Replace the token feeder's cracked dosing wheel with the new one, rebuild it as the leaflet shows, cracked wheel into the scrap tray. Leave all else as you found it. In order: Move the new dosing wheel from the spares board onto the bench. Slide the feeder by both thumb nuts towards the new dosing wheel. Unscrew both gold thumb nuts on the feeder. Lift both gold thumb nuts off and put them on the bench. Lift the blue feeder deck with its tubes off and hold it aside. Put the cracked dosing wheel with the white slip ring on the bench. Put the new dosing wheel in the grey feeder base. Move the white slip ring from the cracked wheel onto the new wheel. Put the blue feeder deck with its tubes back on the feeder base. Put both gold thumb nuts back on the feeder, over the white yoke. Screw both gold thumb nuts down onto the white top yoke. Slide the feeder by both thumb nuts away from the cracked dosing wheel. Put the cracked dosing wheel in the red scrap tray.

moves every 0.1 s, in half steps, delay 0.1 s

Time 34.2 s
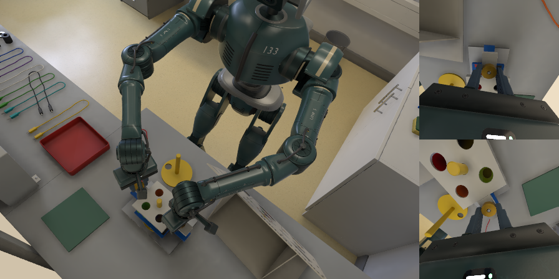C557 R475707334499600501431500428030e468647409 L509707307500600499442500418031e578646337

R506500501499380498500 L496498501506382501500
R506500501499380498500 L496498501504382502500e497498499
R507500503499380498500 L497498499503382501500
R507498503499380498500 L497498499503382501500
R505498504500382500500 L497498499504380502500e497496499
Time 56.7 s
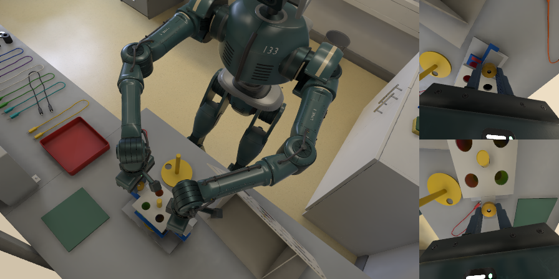C557 R475706334499600500470500405030e468646409 L509706307500600500484500401031e578646337

R504498502500380500500 L500498500504380499500
R504496502500380500500 L500496500503380501500
R505496504500380500500 L500496500503380501500e497496499
R505496504502380499500 L500496500504382499500
R503496505502380499500 L498494501503384501500
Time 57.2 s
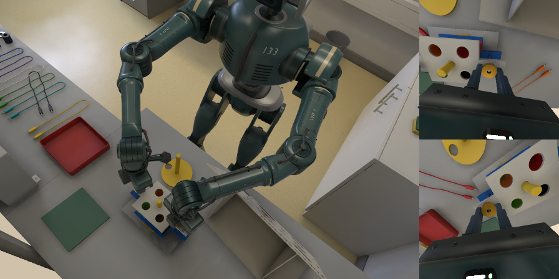C557 R475705334499600499572500430030e467645409 L509706307500600500582500442031e578646337

R503496505502388499500 L501496502503392501500
R503496505502430499500 L499496503501432502500
R503498505502474499500 L501498502500476500500
hold
hold
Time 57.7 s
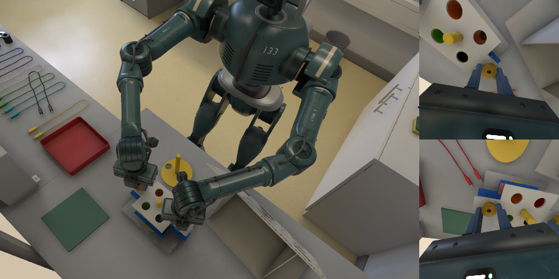C557 R475705334500600499597500476030e467645409 L509705307500600500600500491031e578647337

hold
hold
L499498503
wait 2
R503482505 L499482503e499486498
R502466506 L499468506e501478497
R496460515 L497460509
R485466524500498500500 L491464516
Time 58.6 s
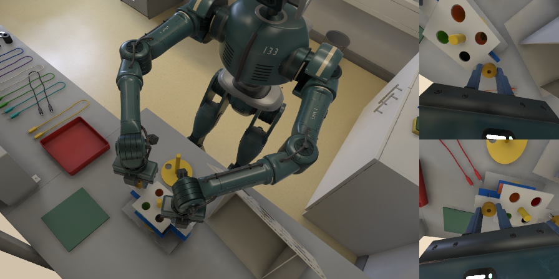C557 R475700335500600500597500476030e466643410 L509700308500600500600500490031e578644337

R468482545500500500500 L476474535500502500500
R453496570500504500500 L462482562502506499500
R444500585500508500500 L451484578500508500500
R440500590502508499500 L448484585500508500500
R440504590502508499500 L457486591500508500500e469490515
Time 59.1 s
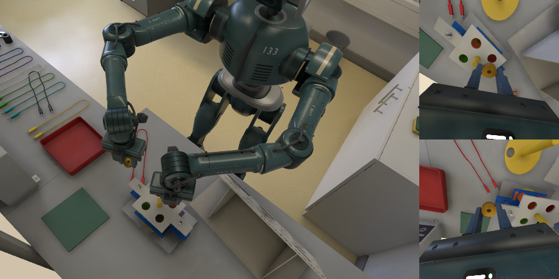C557 R463697353500600499596500472030e449642428 L498694325500600500599500485031e572642340

R442508589502510499500 L471488594500510500500e481490511
R452520575502512499500 L501490595502510499500e505496497
R463532556502512499500 L530496593502510499500e529500483
R476538535501510502500 L556500580501512502500e547502473
R486542522501510502500 L570504573502512499500
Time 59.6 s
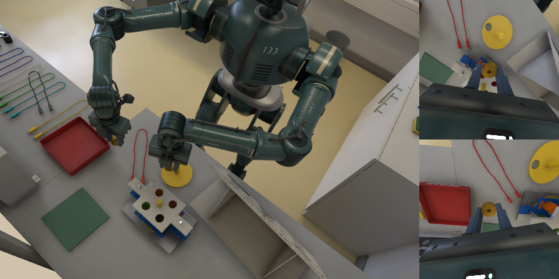C557 R451704371500600500593500462030e441645446 L501693349499600499597500476031e576640338

R492546513500512500500 L576506572502512499500
R494548506500514500500 L578506571502512499500
R497550502500512500500 L577508569502512499500
R499550498500512500500 L574514568502512499500e534504490
R500548500500512500500 L566532559501512497500
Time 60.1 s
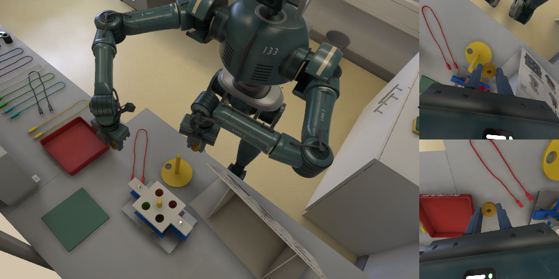C557 R449716373500600500588500453030e441649448 L519694367499600500594501466031e586643334

R500548500500512500500 L554552548501512497500
R499548498498510501500 L535570532502510499500
R500550500500510500500 L518580517500510500500
R500546500500510500500 L508584504500510500500
R500538500500508500500 L503586501500508500500
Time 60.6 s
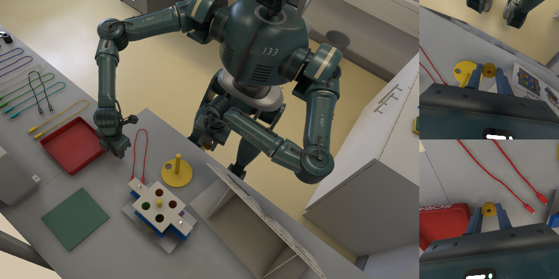C557 R449729373500600500583500444030e442655446 L530711376500600500590500456031e591650333

R500522500500506500500 L500584500500506500500
R500506500498506501500 L500580500500506500500e501536509
L499564498e500526507
R500498500500502500500 L500546500e499518506
L500524500
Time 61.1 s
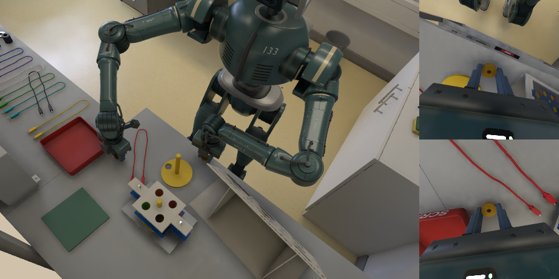C557 R450733373500600499580500440030e443657446 L530732376501600500587500452031e591661335

hold
hold
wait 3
L499500498
hold
hold
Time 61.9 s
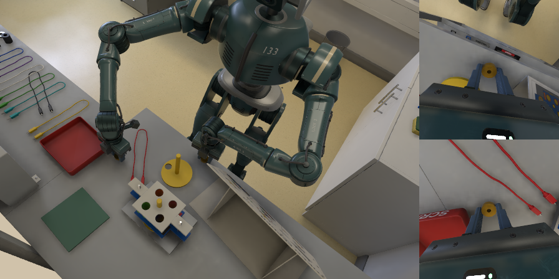C557 R450733373500600500580500440030e443658446 L530734376500600500587500452031e591662335

hold
R498502501 L500500500
R498506501 L500504500
R500508500 L500508500
R502510499 L500510500
R500510500 L500510500
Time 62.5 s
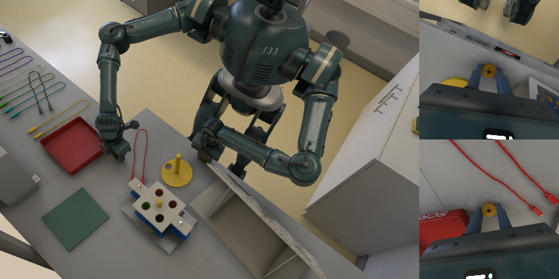C557 R449735373500600500580500440030e443658446 L530735376501600500587500452031e591663336

R500508500 L500508500
R500498500 L500500500
hold
hold
hold
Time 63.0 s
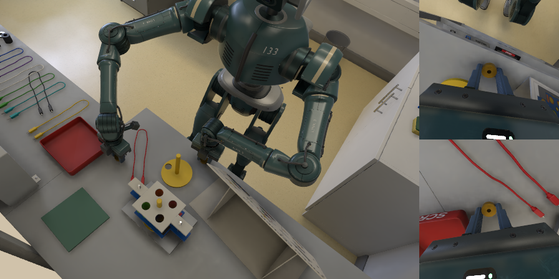C557 R449735373500600500580500440030e443659445 L530736376500600500587500451031e591663336

hold
hold
R500500500500500500524 L500500500500500500521
hold
hold
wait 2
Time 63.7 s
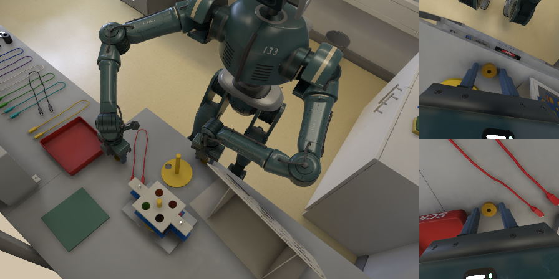C557 R449735373500600500580500440053e443658445 L530736376500600500587500451052e591663336

hold
R500496500 L500496500
R500480500 L501480502
R502460499500502500500 L500460500498502501500
R506436498501512490500 L494440494497516499500
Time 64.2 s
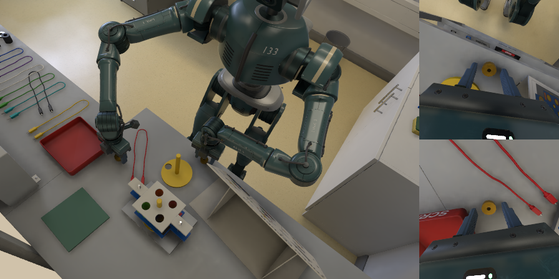C557 R450731373500600500579500439054e443657446 L530731376500600500587500451052e591661335

R513424494503524479500 L489430491496536498500
R518444488506540465500 L477430484491562497500
R526472481505554453500 L470438477486582493500
R529488478506562448500 L465442473484594491500e464442504
R526490478507562450500 L464442471484598491500e470442506
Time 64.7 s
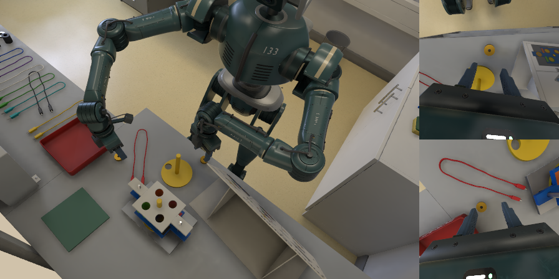C557 R454719370529596498551483416054e442655446 L524715372502600491551491414052e586651335

R525490476506562451500 L464442471486598493500e474444505
R524490475504562449500 L462444472484598491500e477452508
R521486474506562448500 L462448472484598487500e479454512
R520484472505562449500 L464454471485596481500e476456514
R518488469506560451500 L466462470484594477500e471466517
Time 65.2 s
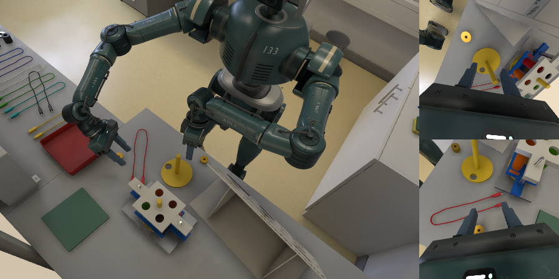C557 R461716363565570472478482404054e443664450 L513699363500597477453479414052e578634337

R516488463505558453500 L464464471482594473500e473462518
R519502453505548461500 L464470471481594472500
R519510442503534472500 L464468471482592473500
R519516432502520484500 L468470473483586475500
R519524432500508493500 L471474478486574478500
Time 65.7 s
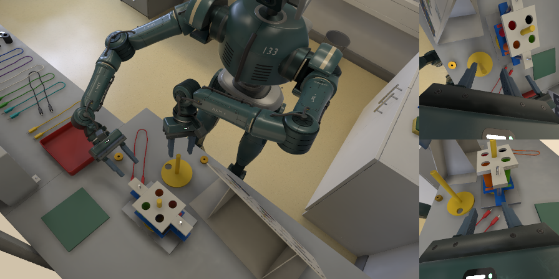C557 R466716350569551448440498420054e445670451 L504690356499593464404489476052e572627341

R516522444499502498500 L477482484488554486500
R511516459 L483488489492536491500e494486506
R506508477 L492494496497520495500e498488504
L499498498499506498500
hold
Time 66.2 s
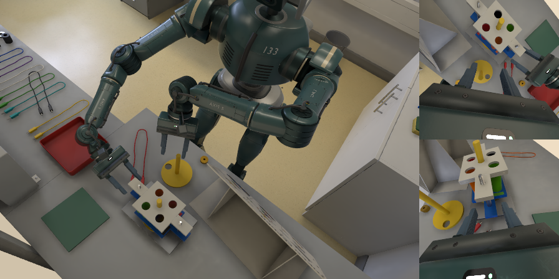C557 R469720339569550447439499421054e452673438 L500687353495591459401500514052e570623343

hold
R510512493
R520522487500502500500
R527528482502502499500
R528528481
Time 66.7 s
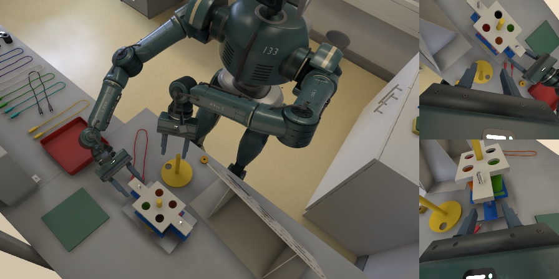C557 R473724337568550446438500421054e454675436 L500687353495591458401500513052e570623343

R525526483
R519520485
R517516486
R516514487
R509508492
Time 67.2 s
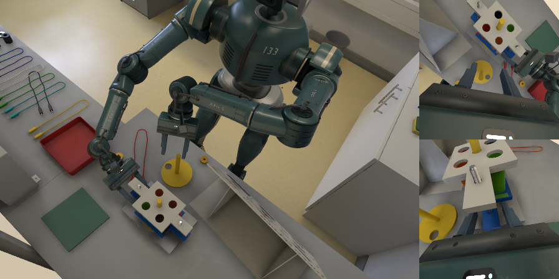C557 R478729333568550447438500421054e459678431 L500687353495591458401500513052e570623343

R503502498
hold
R500500500
hold
R500500500501500502460
R500500500501500502460
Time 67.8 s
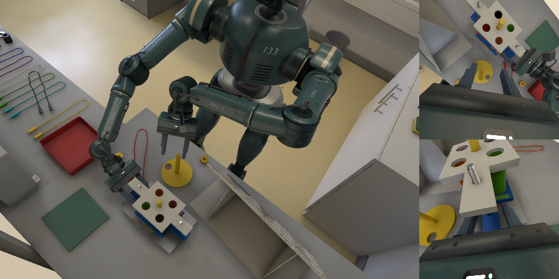C557 R479729332568550447438500421052e459678431 L500687353495591458401500513052e570623343

R500498500500500500460
R500498500500500500460
R500500500500500500466
hold
hold
hold
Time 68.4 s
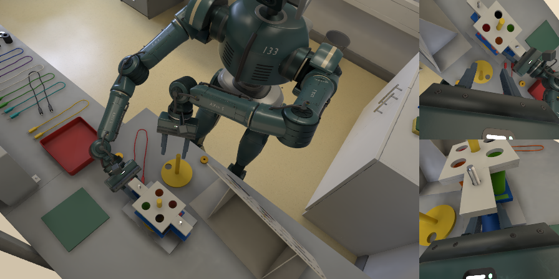C557 R479729332568550447438500421032e459678431 L500687353495591458401500513052e570623343

R500492500
R500484500
R501476502
R501470502
R503462501
R503454501
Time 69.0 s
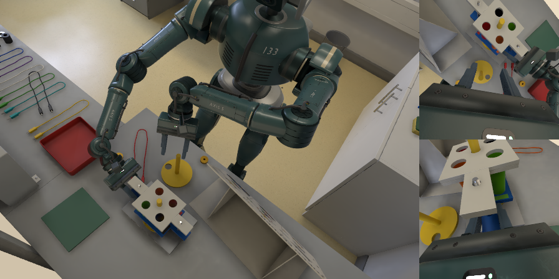C557 R479725332567552447438500421032e456675432 L500687352495591458401500513052e570623343

R501448502
R501448502
R501448502
R501448502
R501448502
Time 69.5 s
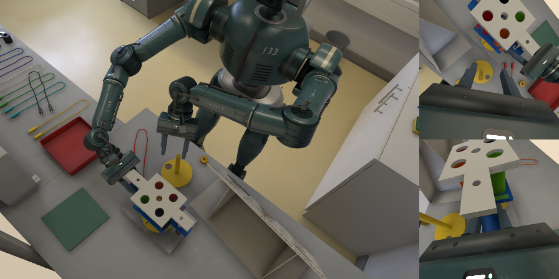C557 R479712332567551447438500422032e452669435 L500687352495591458401500513052e570623343

R501448502
R501450502498500497500e486474504
R501450502e487474506
R498452504
R491456508
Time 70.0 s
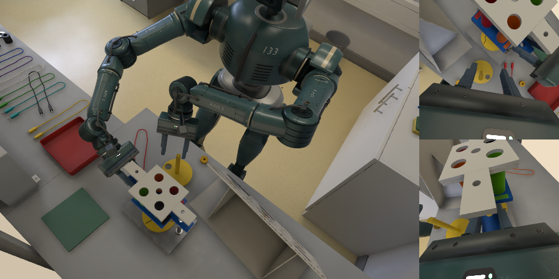C557 R479698332568551447438500422032e448663437 L500687352495591458401500513052e570623343

R469470525498506497500
R452486544498512497500
R438496555499516498500
R438496558499516498500
R438496558499516498500
